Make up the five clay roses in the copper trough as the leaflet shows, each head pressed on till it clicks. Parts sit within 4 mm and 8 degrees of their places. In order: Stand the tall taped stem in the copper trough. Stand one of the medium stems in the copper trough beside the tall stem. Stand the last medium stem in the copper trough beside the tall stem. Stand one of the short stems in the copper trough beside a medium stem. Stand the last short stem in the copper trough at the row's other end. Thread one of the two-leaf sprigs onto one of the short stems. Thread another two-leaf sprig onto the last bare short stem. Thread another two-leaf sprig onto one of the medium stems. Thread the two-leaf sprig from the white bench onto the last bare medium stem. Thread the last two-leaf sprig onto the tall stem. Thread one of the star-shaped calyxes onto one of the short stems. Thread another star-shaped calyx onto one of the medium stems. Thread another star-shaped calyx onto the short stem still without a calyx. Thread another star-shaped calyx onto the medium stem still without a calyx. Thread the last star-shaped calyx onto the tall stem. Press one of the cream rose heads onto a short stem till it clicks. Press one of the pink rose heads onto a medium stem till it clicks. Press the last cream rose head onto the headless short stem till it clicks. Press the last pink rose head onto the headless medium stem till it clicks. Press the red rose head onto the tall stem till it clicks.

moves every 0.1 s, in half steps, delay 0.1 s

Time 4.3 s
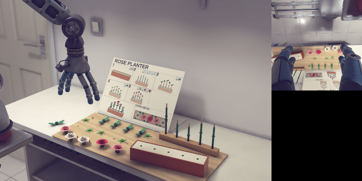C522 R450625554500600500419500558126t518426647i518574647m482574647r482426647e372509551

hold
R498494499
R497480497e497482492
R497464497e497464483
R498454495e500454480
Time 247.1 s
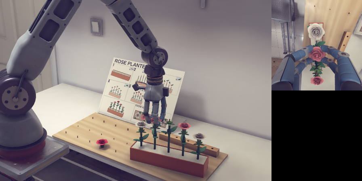C522 R521653556503600499542500591017t519484645i518518645m482518645r482482645e463517536

hold
R498512499
R498506499
R498500499
R498496499
R500492500
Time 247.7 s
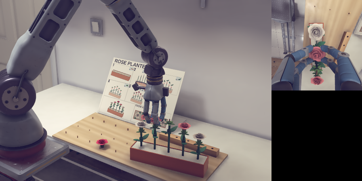C522 R521653556503600499542500591017t520484645i518518645m482518645r482482645e462517535

R501488498t499513495i500480491m500480492r500519492
Rt499512495i500480492m500481493
R500496500
Rm500481492
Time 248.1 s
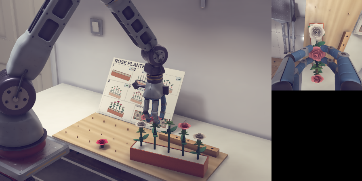C522 R521651556502600499542500591018t520484645i518518646m482518645r482482645e461517535

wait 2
R500504500t499507498i500490497m500490497r500510497
R500508500t500499500i500499500m500499500r500501500
R500510500i500501500m500501500r500499500
R500506500t500501500i500499500m500499500r500501500
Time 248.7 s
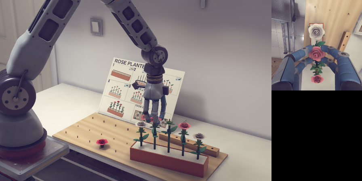C522 R521651556502600499542500591019t520483646i518518646m482519646r482481646e462517535

R500504500t500501500i500499500m500499500
Ri500500499m500500499r500501500
Rt499498499i500502499m500502499r500499499
hold
Rr500498499
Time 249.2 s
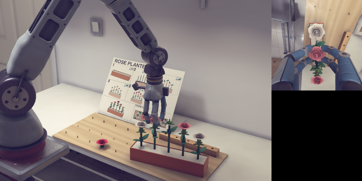C522 R521653556502600499542500591022t520482646i518520646m482520645r482480646e462517535

Rt500498500i500502500m500502500r500498500
Rt500498500m500502500r500497500
Rt500497500i500503500m500503500r500497500
Rt499496501i500503501m500503501r500496501
Rt499496501i500503501m500503501
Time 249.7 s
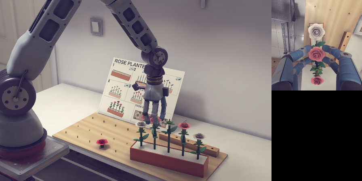C522 R521653556502600499542500591029t520478645i518523645m482523645r482476645e462517535

Rt499493501i500506501m500506501r500494501
Rr500496501
Ri500504500
R500498500
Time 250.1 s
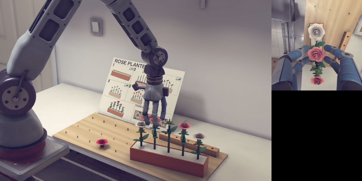C522 R521653556502600499542500591041t518471646i518528647m482529646r482471646e462517535

R500484500r500499500
R500468500
R492446503
R482438510500502500500
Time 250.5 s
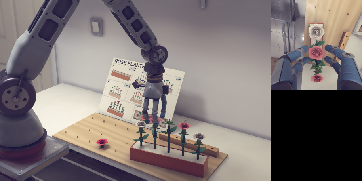C522 R521651556502600499542500591044t518470647i518530646m482530646r482470647e460516535

R462450520500504500500
R446476528501506503500
R432514533501506503500
R429544536501506503500
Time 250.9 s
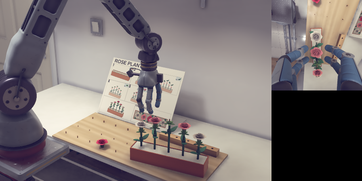C522 R516640559503600499544500590044t518470647i518530646m482530646r482469647e451511534

R425566539499506502500
R423572540500508500500
R420576541502508501500
R421576539502508501500
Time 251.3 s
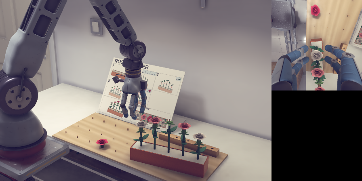C522 R501649566501600499548501588044t518470647i518530646m482530646r482469647e450512540

R421576539501508503500
R421576539501506503500
R421574539502506501500
R424570538502506501500
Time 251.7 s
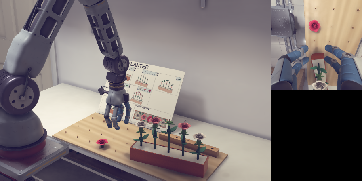C522 R483667576500600499553501585044t518470647i518530646m482530646r482469647e453517552

R435560532502506501500
R452548524502506501500
R468530516
R481518509
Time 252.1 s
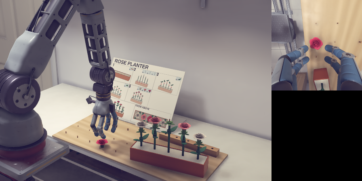C522 R470680582500600499557500582044t518470647i518530646m482530646r482469647e453525565

hold
R497502501
hold
hold
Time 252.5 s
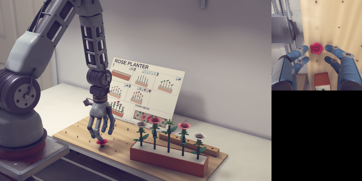C522 R467682583500600500557500582044t518470647i518530646m482530646r482469647e453526568

hold
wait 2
R500510500
R500518500500502500500
R500528500
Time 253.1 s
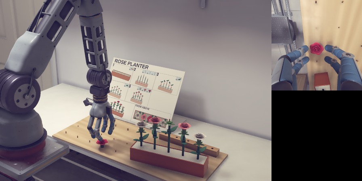C522 R467682583500600500557500582044t518470647i518530646m482530646r482469647e453527568

R502530501
R502532501
R500526500t500502500i500499500m500499500r500502500
R498516499t500505500i500495500m500496500r500505500
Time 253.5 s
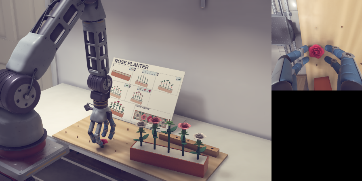C522 R467688583500600500558500581044t518470647i518530646m482530646r482469647e457532572

R500508500r500505500
R500504500t500505500i500495500m500496500r500505500
R500502500500502500500t500505500i500495500m500496500r500505500
Rt500505500i500495500m500496500r500505500
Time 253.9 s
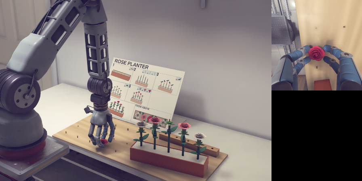C522 R467691583500600500558500581034t518475646i518526646m482526646r482474647e458534573

Rt500505500i500495500m500496500r500505500
Rt500505500i500495500m500496500r500505500
Rt500501500i500499500m500499500r500502500
Rt500508497i500487496m500487496r500514495
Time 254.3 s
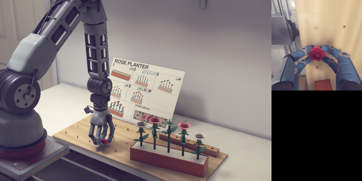C522 R467691583500600500559500581024t518481647i518521647m482523647r482479647e458534573

Rt500516493i500475489m500475490r500525489
R500498500t500522489i500469484m500468485r500531484
R500486500t500520491i500472486m500472487
R503468499
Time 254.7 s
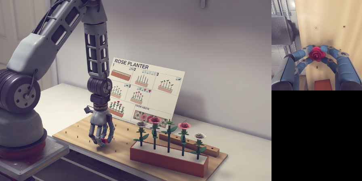C522 R467691583500600500559500581017t519484645i518517645m482519645r482482646e458534573

R508448497t498517492r500529486
R518432490500498500500t498516492
R538426480500496500500
R561426468501496498500
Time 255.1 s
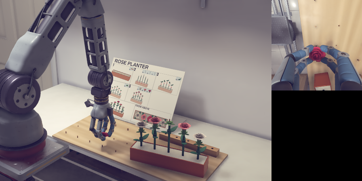C522 R469681583500600500558500581015t520486645i518517645m482518645r482482645e454526567

R576426464501496498500
R576424462499494497500
R576424464498494499500
R576426462498494499500
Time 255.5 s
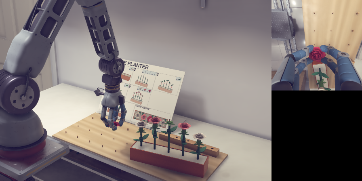C522 R483666576501600501556499583014t520486645i518517645m482518645r482482645e452516551

R579428461499496497500
R582432460499494497500
R585440457499494497500
R589448455501494498500
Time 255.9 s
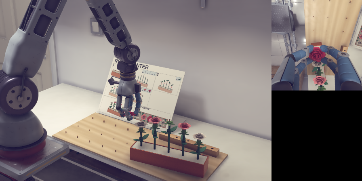C522 R499651568502600501552498585014t520486644i518517645m482517645r482482645e449511539

R591454454501494498500
R593458454499494497500
R593464454499494497500t498514493i501473487m501474487r501529486
R591468455499494497500i501473487m501474487r501529486
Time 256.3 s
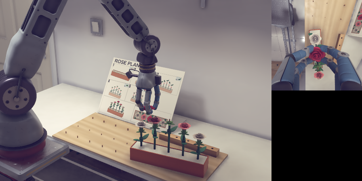C522 R517641559503600501548497588013t520487644i518516645m482517645r482482645e453511533

R579474461499494497500i501473487m501474487r501529486
R560480470499496497500i501473487m501474487r501529486
R538488480i501473487m501474487r501529486
R522494490501498498500i501473487m501474487r501529486
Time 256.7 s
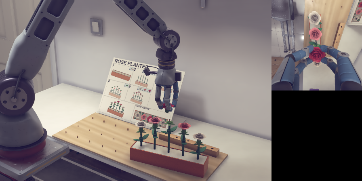C522 R533636551504600501545497589014t519486644i518516645m482518645r482482645e459514529

R511498496i502473487m502473487r501529486
Ri502473487m502473487r502529486
Ri502473487m502473487r502529486
Rt498516493i502473487m502473487r502529486
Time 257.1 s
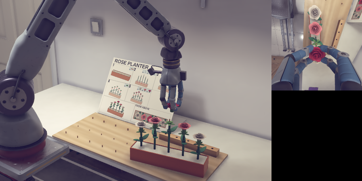C522 R536635549505600502544496590015t520485645i518516645m482518645r482482645e460514528

Ri502473487m502473487r502529486
Ri502473487m502474487r502529486
Ri502473488m502474487r502529486
Ri502473488m502474487r502529486
Ri502473488m502474487r502529486
Ri502473487m502473487r502529486
Ri502473487m502473487r502529486
R497504501i502473487m502474487r502529486
R497510503499500502500i502473487m502474487r502529486
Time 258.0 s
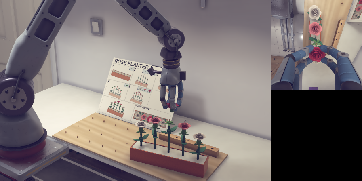C522 R536635549505600502544496590015t520485645i518516645m482518645r482482645e460514528

R493518506i503473487m503473487r502529486
R493524506498500504500i503473487m503473487r503529486
R491524505i503473487m503473487r503529486
R494520504i503473487m503473487r503529486
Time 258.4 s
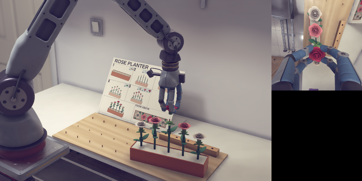C522 R535637550504600501544497590015t520485645i518516645m482518645r482482645e461515529

R497516501i503473487m503473487r503529486
R500514500t497516493i503473487m503473487r503529486
R501512498i503473487m503473487r503529486
R501510498i503473487m503473487r503529486
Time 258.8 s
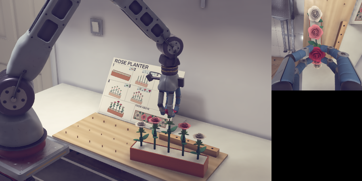C522 R534642550503600501544498590015t520485645i518516645m482518645r482482645e463517530

R502512501t497516492i503473487m503473487r503529486
R500512500i503473487m503473487r503529486
R500512500i503473487m503473487r503529486
R500510500i503473487m503473487r503529486
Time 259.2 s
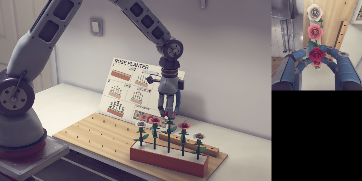C522 R534644550503600501544498590015t520485645i518516645m482518645r482482645e464518531

Ri503473487m503473487r503529486
Ri504473487m504473487r503529486
Ri504473487m504473487r504529486
Ri504473487m504473487r504529486
Ri504473487m504473487r504529486
Ri504473487m504473486r504529485
Ri504473487m504473486r504529485
R500504500i504473487m504473487r504529486
R500508500i504473487m504473487r504529486
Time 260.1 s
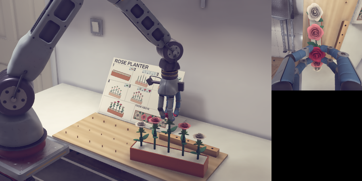C522 R534645550503600501544498590015t520485645i518516645m482518645r482482645e465518531

R498512499i504473487m504473486r504529485
R498516499i504474487m504473486r504529485
R498518499t497516493i504474488m504473487r504529486
Ri504474488m504473487r504529486
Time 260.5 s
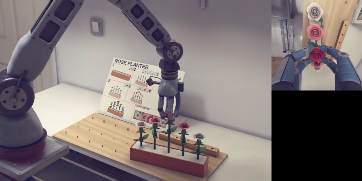C522 R534646550504600501544498590015t520485645i518516645m482518645r482482645e465518531

R498516499t499517492i500473487m500474488
hold
R498512499
R498506499
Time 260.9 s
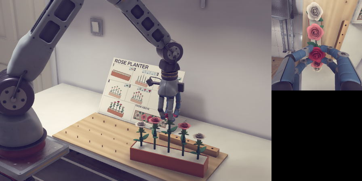C522 R534646550504600501544498590014t520486645i518516645m482517645r482482645e465518531

R498500499
R498494499
R500490500
R500488500
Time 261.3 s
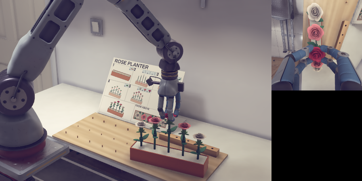C522 R534645550503600501544498590014t521486645i518516645m482517645r482482645e465518531

hold
R500496500
hold
hold
hold
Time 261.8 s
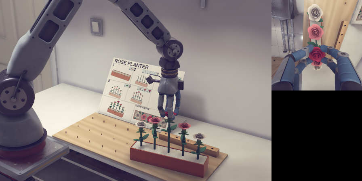C522 R534644550503600501544498590014t521486645i518516645m482517645r482482645e464517530

R500504500t499513494i500479491m500480491r500522490
R500508500t499504499i500493498m500493498r500508498
R499510502t500499500i500500501m500500501r500500501
R500508500i500499500m500499500r500501500
Ri500500499m500500499r500501499
